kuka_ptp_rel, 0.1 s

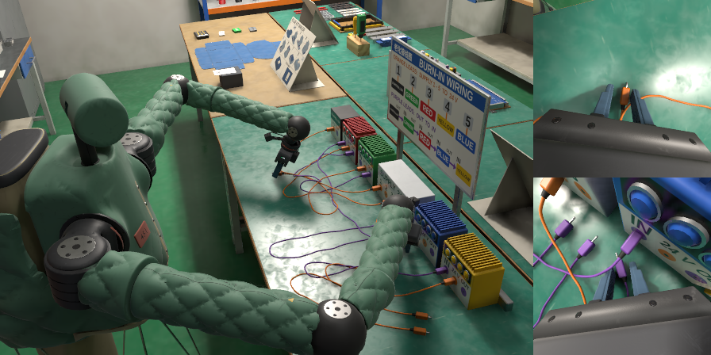R joints 86 21 -94 89 84 -59 6, 853 126 17, 19 38 -91, 89 -46 -1, 27. L joints 87 88 -97 118 90 -105 -167, 496 598 19, -40 13 -91, 31 95 0, 31. Torso joints 557. Camera 518 -1076 1024, -3 85 -52, 100 -1 -7

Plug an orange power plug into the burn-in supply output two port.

R: GRIP(0.0)
L: GRIP(0.0)
